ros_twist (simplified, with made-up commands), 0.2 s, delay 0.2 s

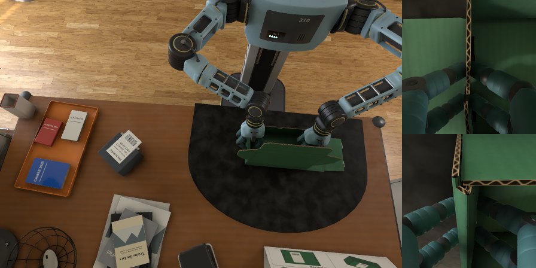R 518 -89 38, 31 4 -95, -5 100 2, 11, tips 19 -14 127, 19 13 129, -19 11 129, -19 -14 127. L 509 139 28, 27 0 -96, 0 -100 0, 0, tips 19 5 130, 19 -7 130, -19 -8 126, -19 6 127. Base. Camera 835 -219 980, -34 -6 -94, -13 99 -2

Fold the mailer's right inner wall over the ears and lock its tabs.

right_twist: {linear: {x: -0.002, y: 0.002, z: -0.004}, angular: {x: -0.06, y: 0.01, z: 0.00}}
right_gripper: {position: 0.000}
right_thumb: {thumb_x: 0.000, thumb_y: 0.000, thumb_z: 0.000}
right_index: {index_x: 0.000, index_y: 0.024, index_z: 0.011}
right_middle: {middle_x: 0.000, middle_y: 0.015, middle_z: 0.011}
right_ring: {ring_x: 0.000, ring_y: -0.016, ring_z: 0.004}
left_twist: {linear: {x: 0.000, y: 0.002, z: 0.000}, angular: {x: 0.00, y: 0.00, z: 0.00}}
left_gripper: {position: 0.000}
left_thumb: {thumb_x: 0.000, thumb_y: 0.000, thumb_z: 0.000}
left_index: {index_x: 0.000, index_y: 0.000, index_z: 0.000}
left_middle: {middle_x: 0.000, middle_y: 0.000, middle_z: 0.000}
left_ring: {ring_x: 0.000, ring_y: 0.000, ring_z: 0.000}
cmd_vel: {linear: {x: 0.000, y: 0.000}, angular: {z: 0.00}}
